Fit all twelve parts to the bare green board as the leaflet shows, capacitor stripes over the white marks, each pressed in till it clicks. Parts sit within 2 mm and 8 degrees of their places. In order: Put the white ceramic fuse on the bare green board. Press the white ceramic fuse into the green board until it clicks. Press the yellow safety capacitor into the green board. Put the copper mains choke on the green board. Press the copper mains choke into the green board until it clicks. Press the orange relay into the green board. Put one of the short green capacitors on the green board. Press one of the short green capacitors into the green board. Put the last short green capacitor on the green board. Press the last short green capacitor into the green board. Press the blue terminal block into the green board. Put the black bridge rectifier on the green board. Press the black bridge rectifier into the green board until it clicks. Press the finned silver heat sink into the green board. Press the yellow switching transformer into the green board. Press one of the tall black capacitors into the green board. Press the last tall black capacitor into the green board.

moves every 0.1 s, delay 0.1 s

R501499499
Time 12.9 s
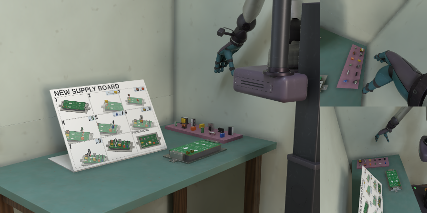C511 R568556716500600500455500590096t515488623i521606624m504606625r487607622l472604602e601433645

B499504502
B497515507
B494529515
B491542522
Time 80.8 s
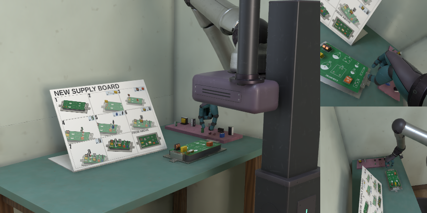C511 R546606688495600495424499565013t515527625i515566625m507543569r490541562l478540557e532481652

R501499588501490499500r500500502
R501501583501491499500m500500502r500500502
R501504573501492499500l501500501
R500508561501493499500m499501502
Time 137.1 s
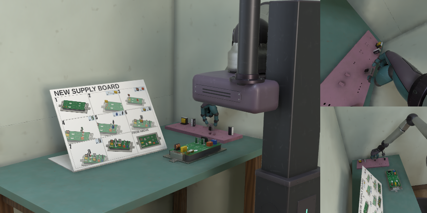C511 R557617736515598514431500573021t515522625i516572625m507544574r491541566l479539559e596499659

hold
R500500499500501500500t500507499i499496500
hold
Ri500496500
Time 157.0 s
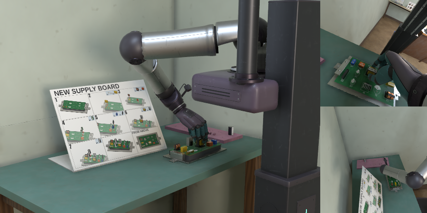C511 R536615657522595522572500431010t515529624i515564625m506544569r490541561l479540556e479523590

R502501500
R502502500
hold
hold
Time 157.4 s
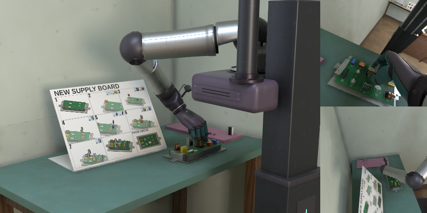C511 R537615657522595522572500431010t515529624i515564625m506544569r490541561l479540556e479524590

hold
R501500499
hold
hold
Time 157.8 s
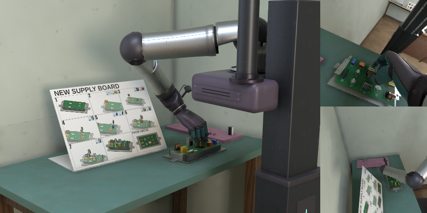C511 R537616657522595522572500431010t515529624i515564625m506544569r490541561l479540556e479524590

R501500500
Rt502508498i501492498
R501501500t503521493i503480493
R501502500t504534486i506468485m500501498r500501498l500501498
R501505500t505540481i508462480m500500497r500500497
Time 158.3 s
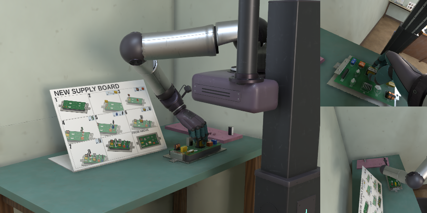C511 R536616657522595522572500431009t516530624i515563625m506544568r490541561l479540555e479524590

R501508500m500500497r500500497l501501498e501509500
R501511500i508463480m500500497r499501497l500501498
R501512499l500501498
Rt504539481m500501498
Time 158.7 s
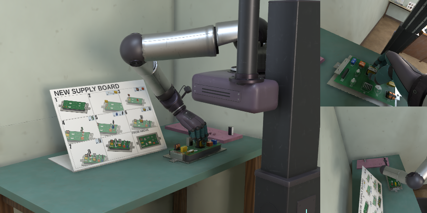C511 R536616657522595523572500431008t516531624i515563625m506544565r490542557l478541552e480525590

R502509500
R502503500
R502498500
R502497500
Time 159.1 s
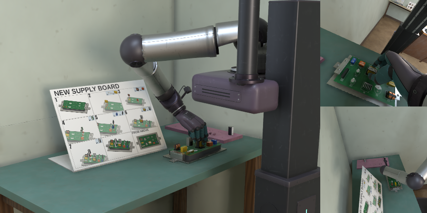C511 R536616657522595523572500431008t516531624i515563625m506545563r490542557l478542552e479525590

R502496500
hold
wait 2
Rt502521492i503480492
R501498500t501500500i500499500
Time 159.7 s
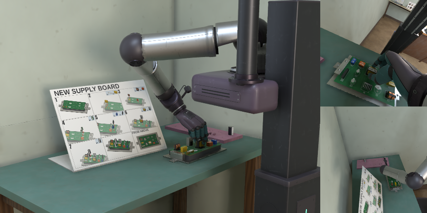C511 R536616657522595522572500431009t515530624i515563625m506545563r490542557l478542552e479524590

Rt500498500i500502500
R501497500t500499500i500501500
R502487501t500499500i500502500
R505476505500499500500t500496500i500504500m500500501
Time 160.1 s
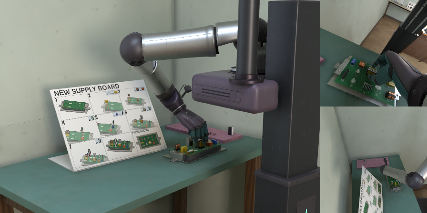C511 R537615657522595522572500431013t515528624i515566625m506545563r490542557l478542552e479524590

R516471522499497501500t500494500i500506500m500501504r500499504l501498503
R530474542497493503500t500496500i500503500m500500506l500499503e506491538
R543482561495489504500m500500506l500498506e513496560
R551488572493486505500r501498504e520500571
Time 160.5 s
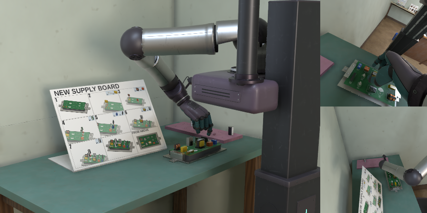C511 R544607667518596521576500435020t515523624i515570625m506545569r490541560l478540555e481520599

R555493577492483505500m500500502l501499504e528501578
R556497578492481506500m500500502r500499503e535502578
R555499578491480505500m500500502r500500502
R553502575491480505500
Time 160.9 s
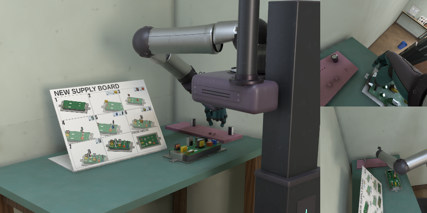C511 R560605691509599514587500451020t515523624i515570625m507545571r490540564l479539559e491520624

R548505567492481504500m500500502r500500502
R541508557493484503500
R530512542495488502500m500499501
R519514528497492502500m500499501r500501500
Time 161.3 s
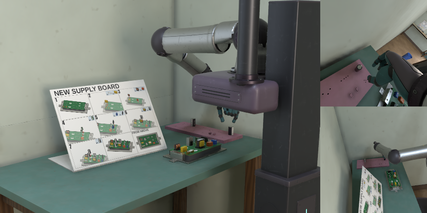C511 R574607710503600506594499467020t515523624i515570625m507544573r490540566l479539559e506522642

R510513514
R504510506
R502506502500499500500
hold
